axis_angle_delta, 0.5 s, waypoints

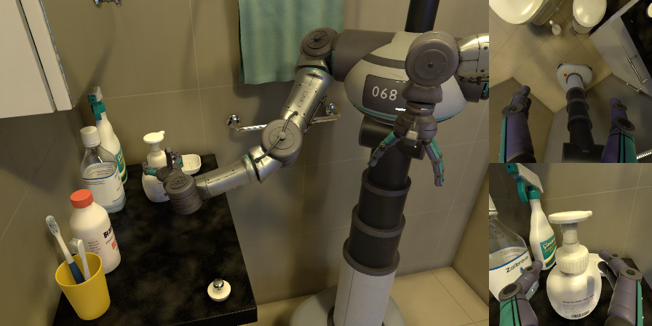R 304 -458 125, -48 -88 -6, -88 48 0, 62, tips 0 -37 96, 8 36 97, -8 36 97. L 271 66 251, 0 0 -100, 0 -100 0, 83, tips 0 50 96, 8 -49 97, -8 -49 97. Camera 792 121 555, -70 -48 -52, -55 84 -4

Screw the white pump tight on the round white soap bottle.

right position: 0.3 0.9 5.5; rotation: 0.79 -0.28 0.54 29.7; gripper: 6.3; thumb: 0.0 -0.1 0.0; index: 0.0 0.0 0.0; middle: 0.0 0.0 0.0
left position: 0.0 0.0 0.0
